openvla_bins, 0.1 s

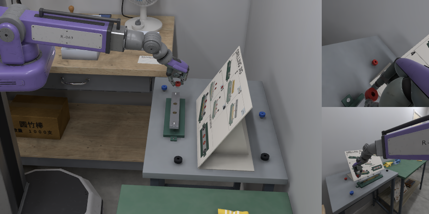R 70 -100 1753, -1 82 57, 97 -13 20, 3, tips 15 30 122, 16 64 123, 7 32 70, -8 29 65, -16 31 56. Base. Camera 1844, 1 -82 -57

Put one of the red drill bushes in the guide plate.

126 135 116 128 136 134 0 128 128 128 128 128 128 128 128 128 128 128 128 128 128 128 128 128 128
